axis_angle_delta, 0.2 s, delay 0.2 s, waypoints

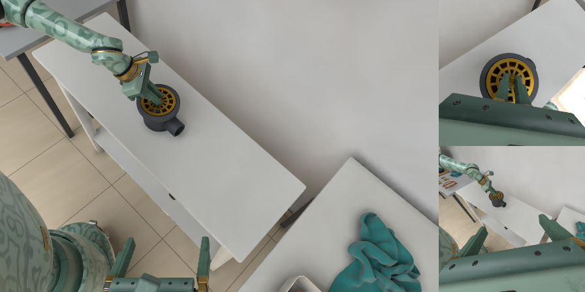R 407 -168 402, 43 73 -54, 90 -38 21, 110. L 522 298 117, 50 -24 -83, -44 -90 0, 13. Camera 396 -251 930, 26 37 -89, 92 -38 12

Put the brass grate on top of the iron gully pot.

right position: -0.1 0.0 0.0
left position: 0.0 0.0 -0.2; rotation: -0.05 -1.00 0.01 0.1; gripper: 0.0
